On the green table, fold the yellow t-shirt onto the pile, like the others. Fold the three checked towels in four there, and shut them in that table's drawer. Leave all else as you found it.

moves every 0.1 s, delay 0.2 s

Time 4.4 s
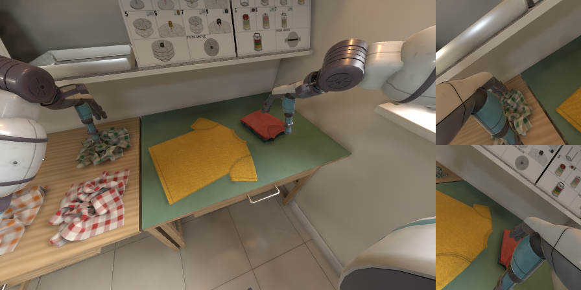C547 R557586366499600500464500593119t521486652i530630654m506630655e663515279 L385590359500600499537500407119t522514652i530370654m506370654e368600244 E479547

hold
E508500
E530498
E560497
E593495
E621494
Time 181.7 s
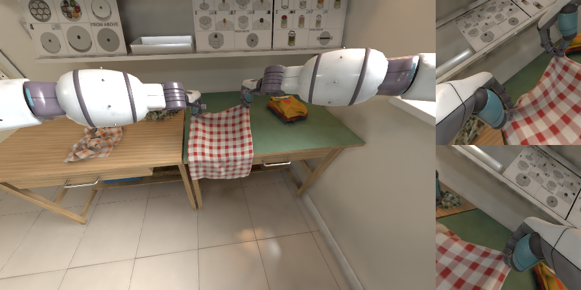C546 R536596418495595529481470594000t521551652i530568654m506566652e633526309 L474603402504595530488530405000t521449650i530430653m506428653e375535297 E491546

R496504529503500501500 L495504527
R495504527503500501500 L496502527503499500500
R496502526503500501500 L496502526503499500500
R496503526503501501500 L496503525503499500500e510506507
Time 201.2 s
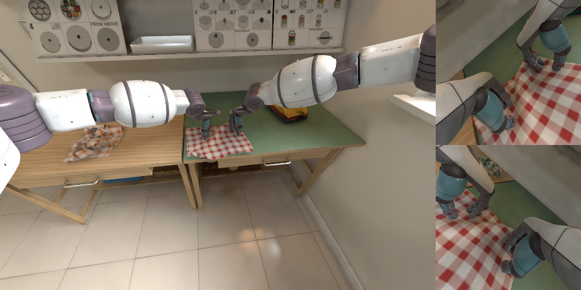C546 R527630405505599488462513592024t521535653i530579654m506581654e611518323 L483631396497599486487486402025t521465653i530420654m506419654e393544309 E491546

R499502505
L500501502i500498501
hold
Ri501504502m500502501 Li501498501
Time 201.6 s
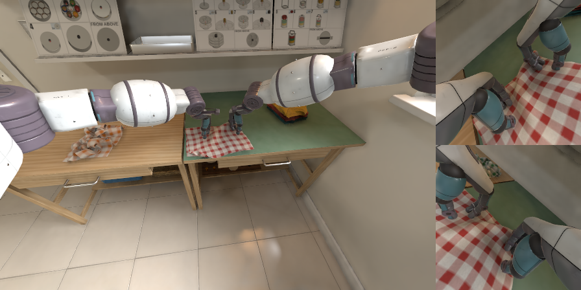C546 R527629407505599488462513592025t521535653i530580654m506581654e610518323 L483631398497599486487486402024t521465653i530420654m506419654e393545309 E491546

hold
Ri501505502 Li501497501
R500498500499499499500i500505501e502501499 L499497500
R500490499e508506497 L498488498500500499500
R500485498499498500500m500500499e511505495 L496484496i500499500
R500484496500497500500i500498499m500499499e509500495 L494485493i499501499
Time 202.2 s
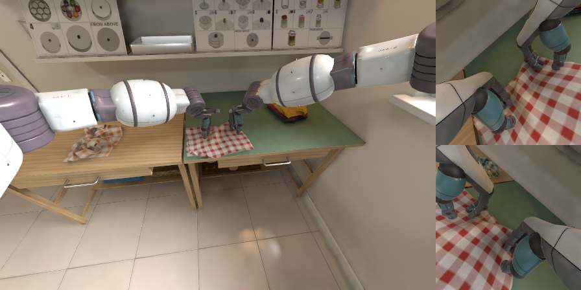C546 R527629407505599488462514591026t521535653i530581656m506582655e610518323 L483631398497599486487486402025t521465653i530419655m506419654e393544309 E491546

R499485495500495500500 L492491488
R498487494500494500500 L490495484
R497490492500492500500t500498500i500501499m500501500 L486498479
R496490489500491500500 L484499474
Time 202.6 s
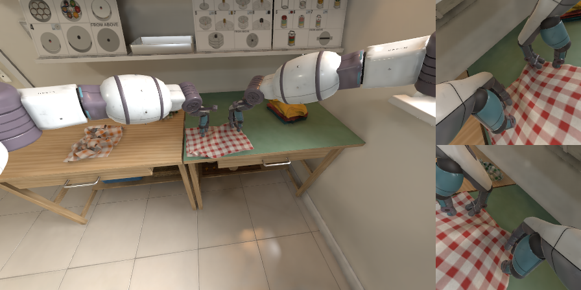C546 R527623406506599487458514589026t521535653i530582655m506582654e614519321 L481625395498599487487487402025t521465653i530419655m506419654e389541307 E491546

R494490487500490500500t500497500i500503500m500503500 L482499469499501500500e474496482
R492491486500488501500t500497500m500503500 L482499467499502500500e474495481
R491494485500487501500t500497500i500503500m500503500 L484499470500502500500e477496482
R492496485500487501500t500497500i500503500m500503500 L487500475
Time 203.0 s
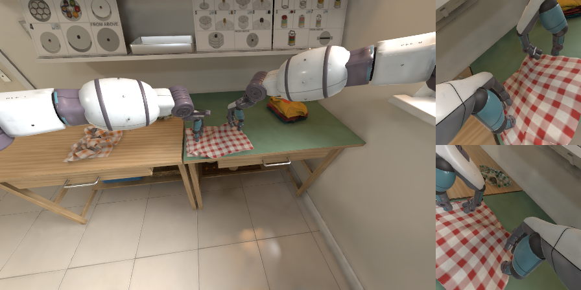C546 R525619402508599489448514584029t521534653i530583654m506582654e617517319 L475625385498599487487487402025t521465653i530419654m506419654e379540300 E491546

R491498486500487501500 L490501480499502500500
R491500486500488501500t500497500i500503500m500503500 L492504485
R491501486500488501500 L494506489499502500500
R491500486500488502500t500496500i500503500m500503500 L496508492
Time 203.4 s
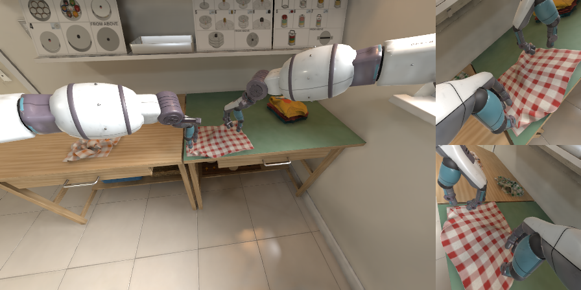C546 R521616395509599492431512571036t521530653i530587655m506586654e619518318 L468624372498599488484487402025t521465653i530419654m506419654e370539292 E491546

R491500487501489502500 L497508494499501500500
R491500488501490502500t500496500i500503500m500503500 L498508495499502500500
R493500491500492501500 L498505497
R497501496 L499503499
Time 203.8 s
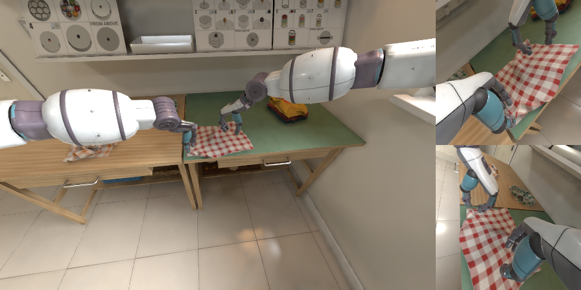C546 R517616389508599495419510558043t521527653i530590655m506589654e621520317 L466627368498599487482486403025t521465653i530419654m506419654e367541290 E491546

hold
hold
hold
hold
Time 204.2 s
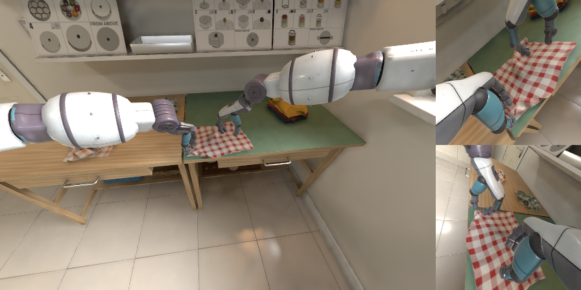C546 R515616387508600495415509552047t521524653i530592655m506591654e621521317 L466628367498599486480486403025t521465653i530419654m506419654e367541289 E491546

R500499500
R500498499 L500499500
hold
hold
hold
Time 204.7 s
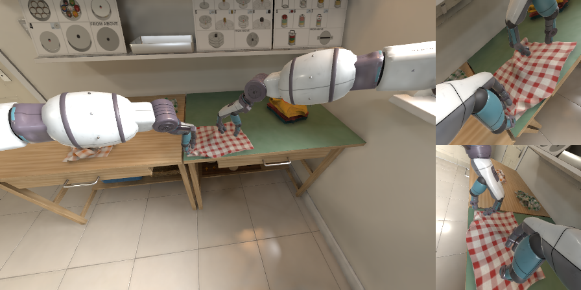C546 R515616387508600495415509552047t521524653i530592655m506592654e621521317 L466628367498599486480486403025t521465653i530419654m506419654e367541289 E491546

L501501497
L501502494
L501503492e498499498
L502504492e499499499
L502503493e499500499
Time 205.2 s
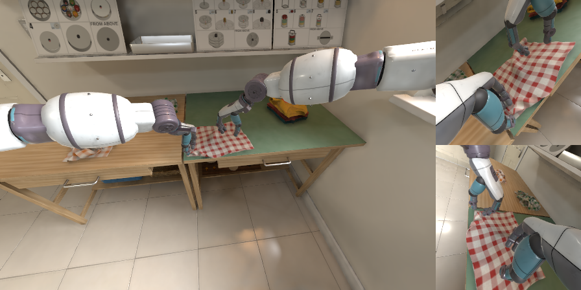C546 R515616387508600495415509552047t521524653i530592655m506592654e621520317 L466628366498599486480486403025t521465653i530419654m506419654e366542289 E491546

L502503494
L501502496
hold
hold
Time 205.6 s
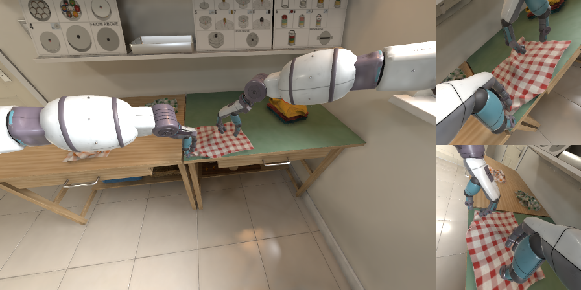C546 R515616387508600495415509552047t521524653i530592655m506592654e621521317 L467630363498599486480486403025t521465653i530419654m506419654e366542288 E491546

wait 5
L500501500
hold
hold
L499500499
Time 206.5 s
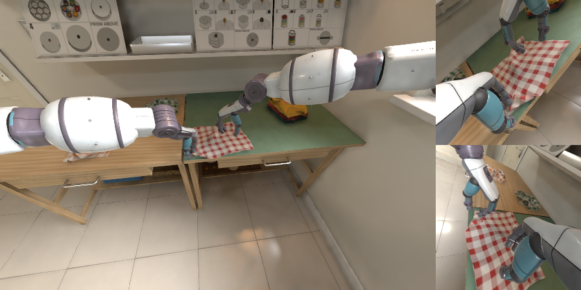C546 R515616387508600495415509552047t521524653i530592655m506592654e621521317 L467630363498599486480486403025t521465653i530419654m506419654e366542288 E491546

L497501498
L495501497
L495501497
L495500497
L496500497
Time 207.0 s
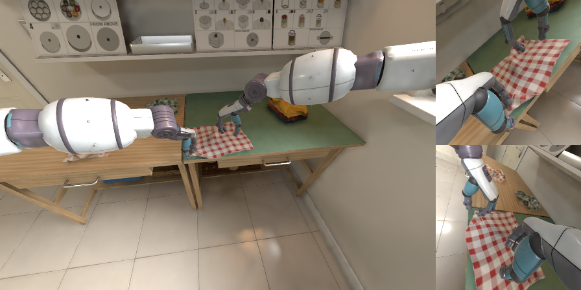C546 R515616387508600495415509552047t521524653i530592655m506592654e621521317 L466631362498599486480486403025t521465653i530419654m506419654e365542287 E491546

L496501497
L495501497
L495501497
L495501497i500501500
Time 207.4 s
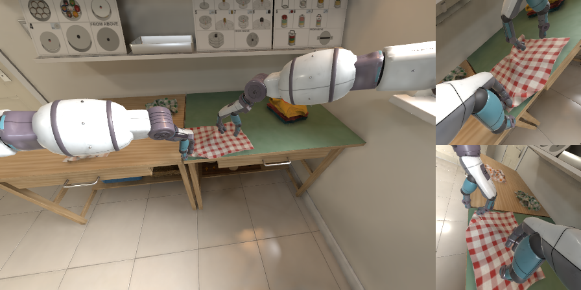C546 R515616387508600495415509552047t521524653i530592655m506592654e621521317 L464631361498599486480486403025t521465653i530419654m506419654e363542286 E491546

L496501497
hold
hold
hold
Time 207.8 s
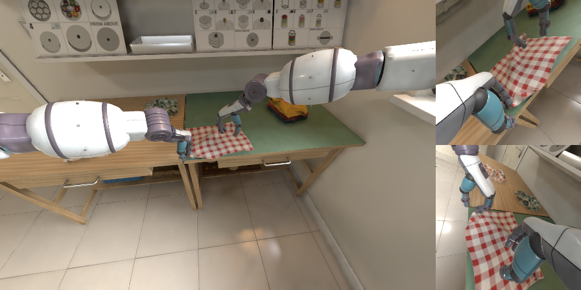C546 R515616387508600495415509552047t521524653i530592655m506592654e621521317 L462631359498599486480486403025t521465653i530419655m506419654e361543284 E491546

hold
L499488500502503500500t500502500i500498500m500498500
L499477501503506500500
L499477502503508500500t500504500i500496500m500496500
L500484503503509499500t500501500i500499500m500499500e496490495
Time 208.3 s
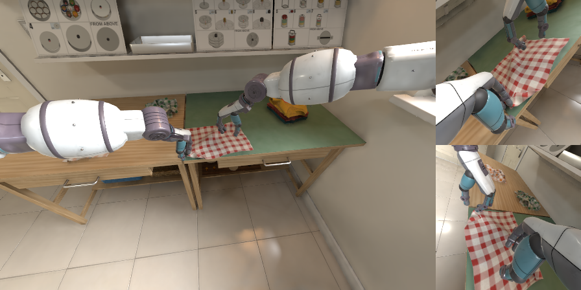C546 R515616387508600495415509552047t521524653i530592655m506592654e621521317 L461628359497599488477488403027t521466653i530418655m506418654e361542283 E491546

L501489506503511499500t500504500i500496500m500496500
L502491509504513498500t500501500i500499500m500499500
L504492512504514498500t500505500i500496500m500496500
L506494514503515498500t500501500i500499500m500499500
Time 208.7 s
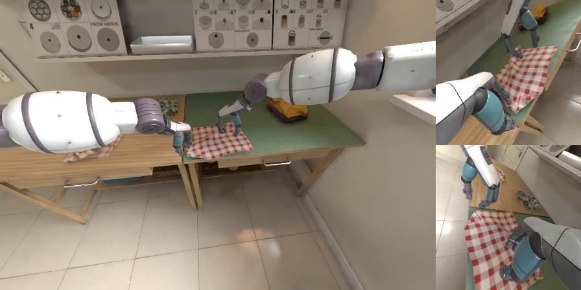C546 R515616387508600495415509552047t521524653i530592655m506592654e621521317 L462621362497600494463493408033t521469653i530415655m506415654e359538281 E491546

L507495514503514498500t501504500i500497500m500497500
L507497515502513498500i500498500m500498500e505496506
L508499515502512498500
L508499513501510499500t500501500
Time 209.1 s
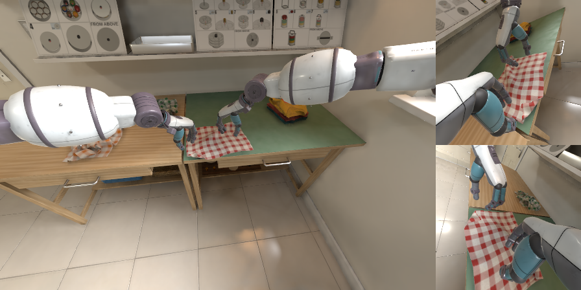C546 R515616387508600495415509552047t521524653i530592655m506592654e621521317 L464619367498600499444498417039t521472653i530412655m506412654e359537281 E491546

L504500507500506499500
hold
hold
hold
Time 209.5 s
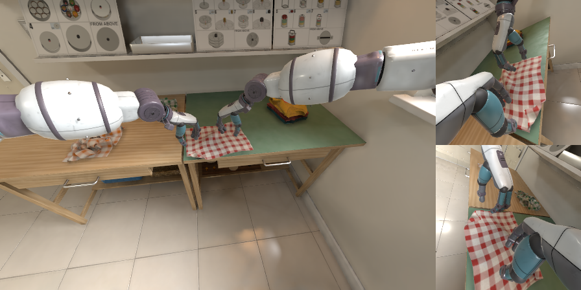C546 R515616387508600495415509552047t521524653i530592655m506592654e621520317 L467618372500600500434500425042t522473653i530411655m506411654e362536284 E491546

B501500500
B509503500
B523508500
L499502503500500500500 B537513499
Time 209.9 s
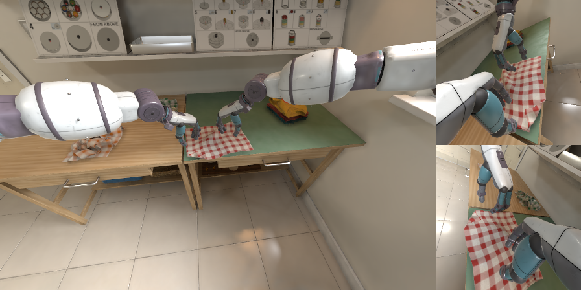C546 R515616387508600495415509552047t521524653i530592655m506592654e621521317 L467618372500600500434500425042t522473653i530411655m506411654e362537284 E491546

B544515499
L498505504 B541513500
B529509500
B512504500
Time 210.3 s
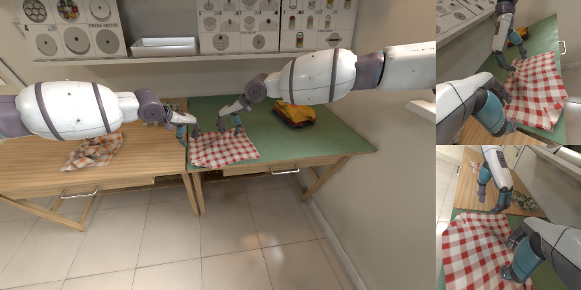C546 R515616386508600495415509552047t521524653i530592655m506592654e623520314 L467619372500600500434500425042t522473653i530411655m506411654e363536281 E491546

hold
hold
hold
hold
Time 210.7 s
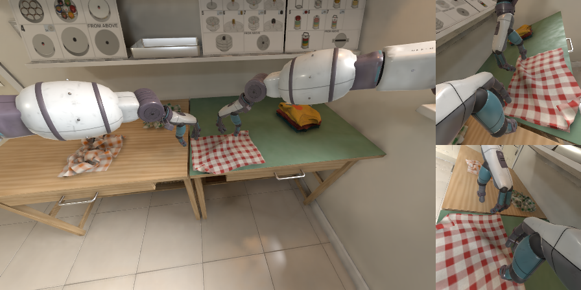C546 R515616387508600495415509552047t521524653i530592655m506592654e621521318 L467618372500600500434500425042t522473653i530411655m506411654e362537285 E491546

hold
hold
hold
hold
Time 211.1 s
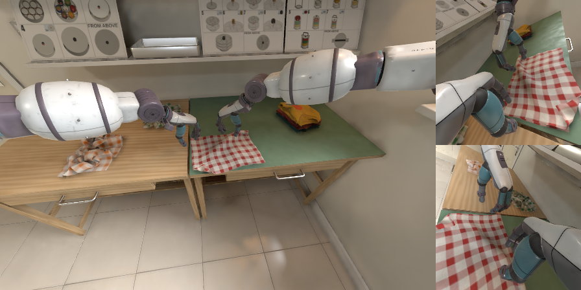C546 R515616386508600495415510552047t521524653i530592655m506592654e621520316 L467619372500600500434500425042t522473653i530411655m506411654e362537284 E491546

hold
R492503493500496500500 L500503504500504500500i500499500m500499500
R485504485500492501500 L501504507500507500500t500501500
R480504480501490502500 L502504508501509499500
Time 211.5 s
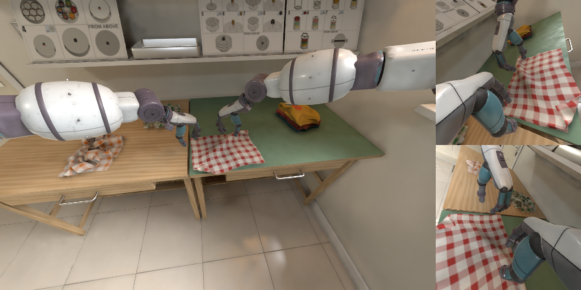C546 R515616386508600495415509552047t521524653i530592655m506592654e621521317 L467619372500600500433500426042t522473653i530411655m506411654e362537284 E491546

R478504478501489502500 L503503509501511499500m500499500
R475506475500487502500 L502504510500512499500
R472507473500485502500 L502506511500513499500t500501500i500499500
R471508471500485502500 L503507512501514499500e510512510
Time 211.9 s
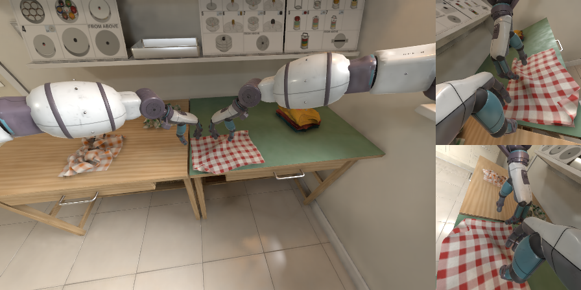C546 R506618378507600498408507537047t521524653i530592655m506592654e619522319 L468620376501600501423501437043t521474653i530410655m506410654e364539286 E491546

R470507470500485503500 L503507513501515499500t500501500m500499500
R470507470500484503500m500501500 L503506512500515499500i500499500
R472506472500485503500e486515509 L503506512500514500500t500501500i500499500
R475506475499487502500e488517508 L502506511501512500500
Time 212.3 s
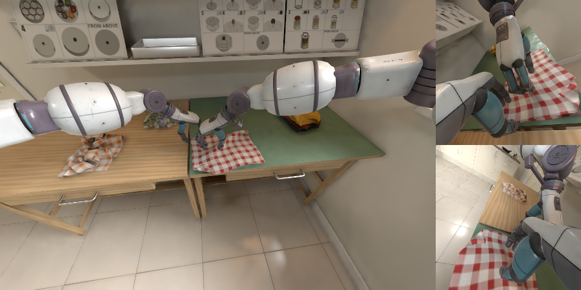C546 R493621365504600500401504515047t521524653i530592655m506591654e614526322 L469623381502600501411502455045t521475653i530409655m506409654e368544290 E491546

R477506477499488502500e486513508 L503505510501511499500
R479506480500489502500e487512507 L501505508500510500500
R482503483500491502500 L502503507500508500500
R491503489499495501500 L501503504500505500500
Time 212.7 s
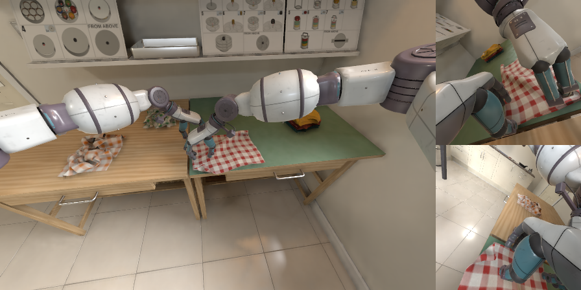C546 R481624355501600500400501495048t521524653i530592655m506592654e608532326 L470625385504600501404504472046t521475653i530409655m506409654e373551294 E491546

hold
R500500500
hold
L500501500
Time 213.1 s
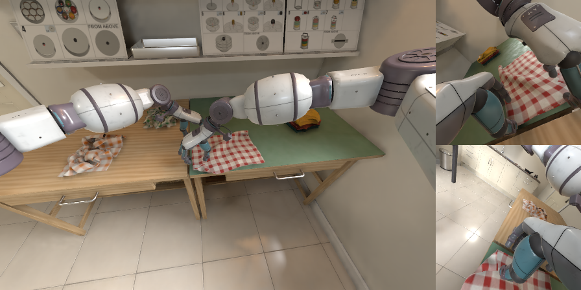C546 R478625351500600500401500489048t521524653i530592655m506592654e605534327 L471626387504600501402504479046t521475653i530409655m506409654e376554296 E491546

R500502500 L501503500
R500504500 L501505499500500499500
R501506500 L501506499
R501506500 L501506499500499499500
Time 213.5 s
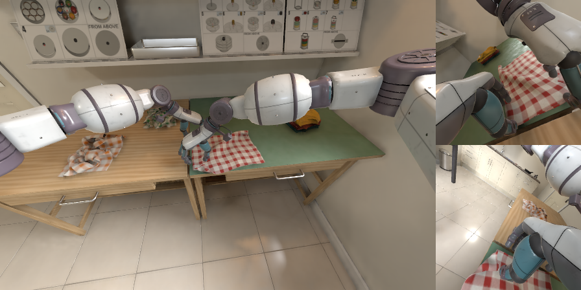C546 R478626351500600500401500489048t521524653i530592655m506592654e605535328 L471627387504600501402504478046t521475653i530409655m506409654e376554297 E491546

R500506499 L502505499
R500506499 L502505499501500499500
R501506500 L502506500
R501505500 L501506500500500499500
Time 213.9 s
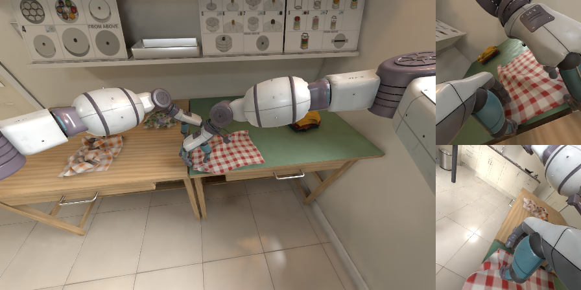C546 R478628351500600500401500489048t521524653i530592655m506592654e605536328 L472629386505600501403505478046t521475653i530409655m506409654e376556296 E491546

hold
hold
hold
hold
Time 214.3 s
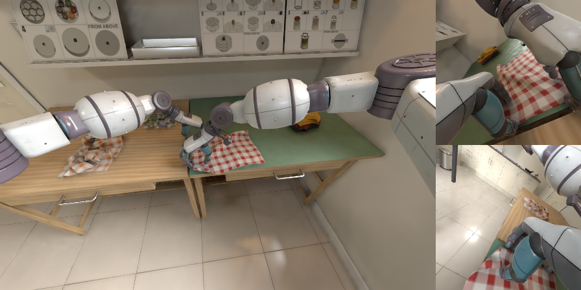C546 R478630351500600500401500489048t521524653i530592655m506592654e605537328 L472631386506600501403506478046t521475653i530409655m506409654e376558296 E491546

hold
R500502500 L500502500
R500503500 L500503500
R500504500 L500504500
R500504500 L501504500
R500504500
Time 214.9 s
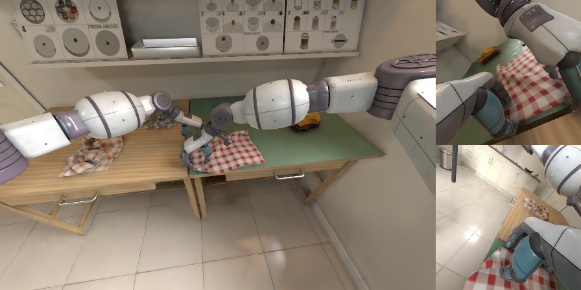C546 R478630351500600500401500489048t521524653i530592655m506592654e605537328 L472632386506600501403506478046t521475653i530409655m506409654e376558296 E491546

R500504500 L500504500
R500505500
Rt501501500 L500505500500500499500
R500504501
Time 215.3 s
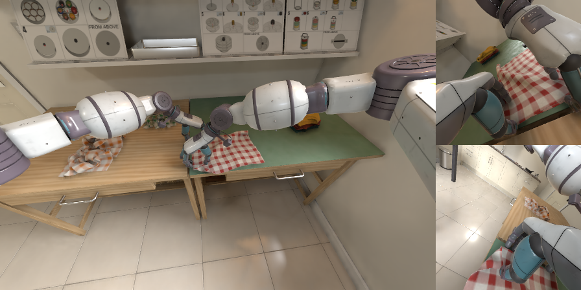C546 R478631351500600500401500489048t521524653i530592655m506592654e605537328 L472632386506600501403506478047t521476653i530409655m506409654e376558296 E491546

Rt501502500i500499500m500498500 Lt500498500i500502500m500502500
R501503501t501503500m500499500 L501504500t501494499i500504499
R502504501500500501500t501507499i499496499m500498499 Lt501488498i500508499m500504499
Rt501512498i499492499m500497499 L502504501t502482497i500510498m500505499
R502503500t501517497i499490498m500495499 L503504501i500508499
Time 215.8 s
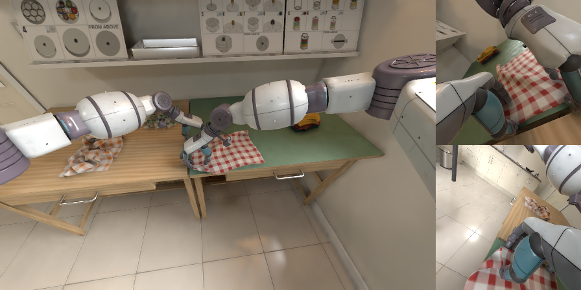C546 R478631351501600500401501489047t521524653i530592655m506591654e604537328 L472632386506600501403506478045t521476653i530410655m506410654e376558296 E491546

Ri500492499 L503503501t501487498i500507499m500505499
R501503500t501514498i500494499m500495500 L502503501t500492498i500505499m500505499
R501503500t501509498i500495499m500496499 Lt500493499i500505499
R502503500t501507499i500495500m500495500 L502503500t500494499i500504499m500504500
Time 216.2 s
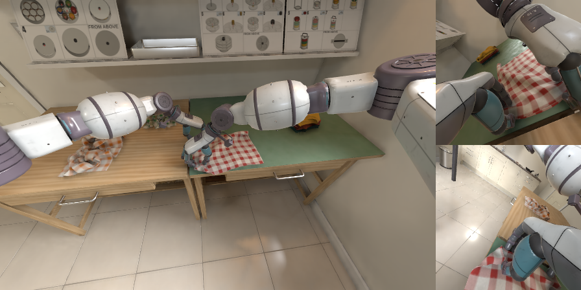C546 R479632351500600500401500489028t522536651i529582653m506587653e605537328 L473633386506600501403506478022t523460651i530420653m506415653e377559296 E491546

Rt501506499i500495499m500495499 Lt500495500i500504500m500503500
R503503500m500496500 L502503501t500496499i500504500m500504500
Rt500505499i500494499m500496500 L502503501t500495499i500504500m500504500
R503504501m500496500 L502504500t500495499i500504499m500504500
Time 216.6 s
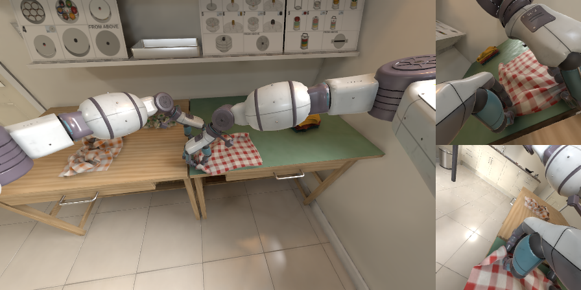C546 R479632351500600500401500489015t522545650i529578653m506582653e606538328 L474633387507600501403507478012t523454650i530425652m506420653e377559297 E491546

R504504501t500504499i500494499 L501504500t500495499i500504499
Ri500494499m500496500 L501504501t500496499i500504499m500503500
R504504501t500503500i500493499 L501504501t500496499
R504504501i500493499 L502504501t500495499m500503500
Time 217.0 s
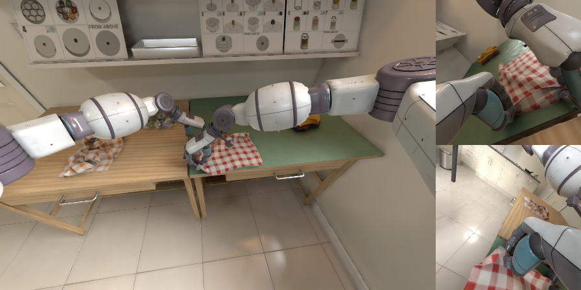C546 R480632351499600500401499489008t522549649i529577653m506578653e607538327 L475633387507600502403507478005t523451650i530428652m506423653e378559297 E491546

R505505501t500503500i500492498m500497499 Li500504500
R505505501t500504499i500492498m500496499 L502505501t500494499m500503500
R505505501i500491498 L502505501i500505499m500503499
R505504501t501504499 L503505501t500492498m500504499
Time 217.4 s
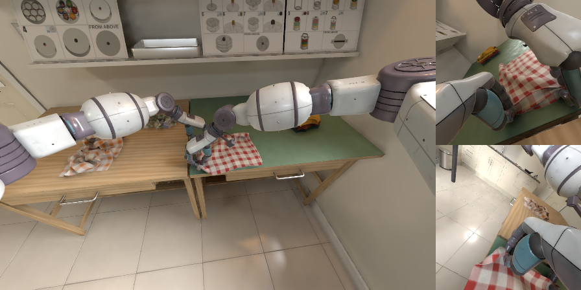C546 R481632351499600500401499489005t522550650i529576653m506576653e607538327 L475633387507600502403507478004t523451650i530429652m506425653e378560297 E491546

Rm500497499 L503505501i500505498
R504505501t501505499i500493498 L503505501
Rm500497499 L503504501t500491497i500505498m500502500
Ri500492498
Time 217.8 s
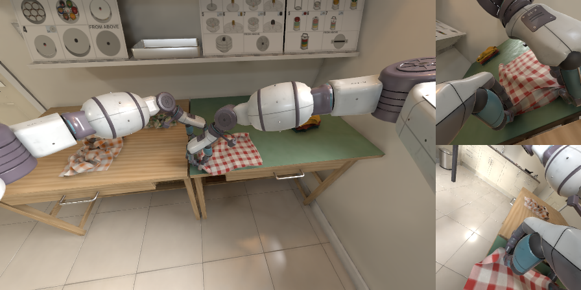C546 R481632351499600500401499489002t522551650i529573653m506574653e608538327 L476633387506600501403507478002t523452651i530431653m506428652e379559298 E491546

Rt501505498m501496499
Li499506498
Rt500506498
R503504500 Lt501490497
hold
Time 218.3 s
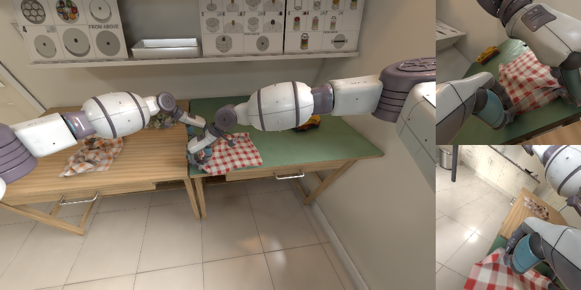C546 R482632352499600500401499489001t523551650i529573653m506573653e608538327 L476633387506600501403507478001t522452651i529431653m506430652e379559298 E491546

R503505501i500492498 Lm500501500
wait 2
R503505500m500497499
R503504500
R503499500 L503499501
R504493501 L504493501500501501500
R505489501500499500500t501507498 L505487501500501502500m500502499
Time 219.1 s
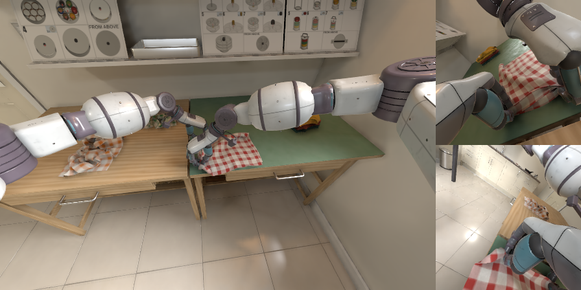C546 R482631351499600500401499489000t522551650i530571654m506572653e608538327 L476633387506600501403507478001t522452651i529431653m506430653e379559298 E491546

R504485501i500493498m500497500 L504484501
R505485500499500501500 L505485500500500502500
R506485501t501508497i500492497 L505486500499500502500i500507498
R508485502500500501500t501509497m500497499 L507486502499500503500
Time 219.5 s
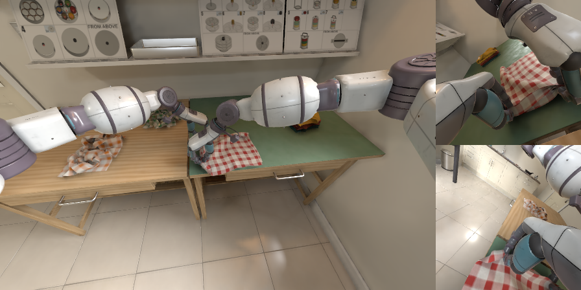C546 R483626351499600500401499488000t522551651i530570654m506571653e610536325 L478627387504600501402505478000t522451651i529430653m505430653e379556299 E491546

R509484503500500502500 L509485503499500504500e508483508
R512485502499500503500 L512485502499500504500t501490497e511482510
R514485502499500503500 L514484502499500504500
R516486503500500503500 L514486502499500505500
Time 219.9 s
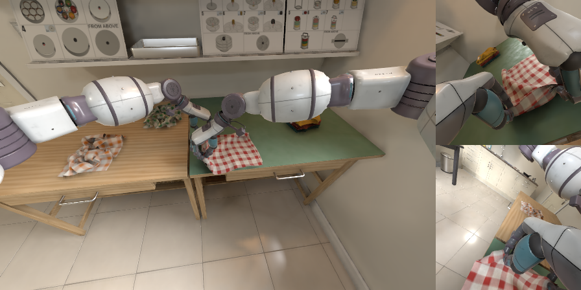C546 R487619352496600500401496488000t522551651i530570653m506570653e615533322 L481621388500600500402500478000t522451651i529431653m505430653e382551301 E491546

R517487504499500503500e519498488 L516488503499500505500m501502500
R519490504499500504500e517495488 L518490503499500505500
R520491504499500504500e518497487 L520491503499500505500
R523491504499500505500e521498484 L522491504499500505500t501489497i500508498m500503499
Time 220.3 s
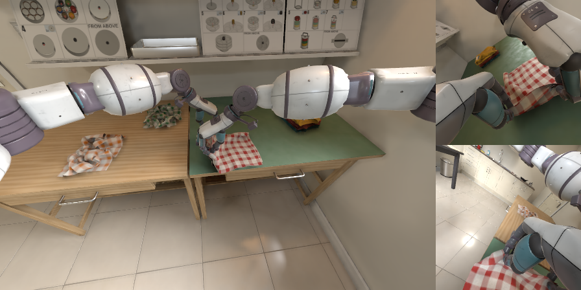C546 R494613353491600499401491488000t522551651i530570653m506570653e623533318 L487614389493600499403493478000t522451651i529431653m506430653e388544306 E491546

R526493504499500505500e520499484 L524493503499500505500
R526493505499500505500 L525493504499500505500
R527496504499500505500 L525497504499500505500t501488496i500509497m500503499e529489513
R527497505499500506500e521506481 L525496505499500505500m500504499
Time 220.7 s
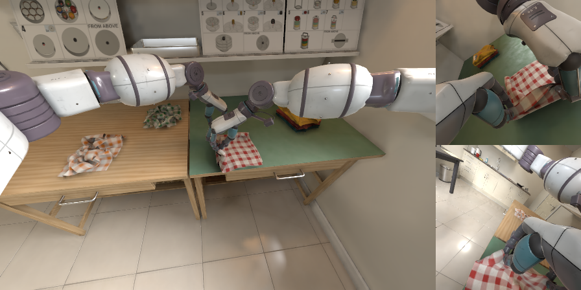C546 R504609355484599498402484488000t522551651i530570653m506570653e631531311 L497611390485599497403485479000t522451652i529431654m506431653e398539311 E491546

R526501505499500506500e518504483 L525500504499500506500
R526505504499500505500e516508484 L524505503499500506500
R525506505499500505500 L524505505499500506500i500510497
R525509504499500506500 L524508505499500507500t501487496
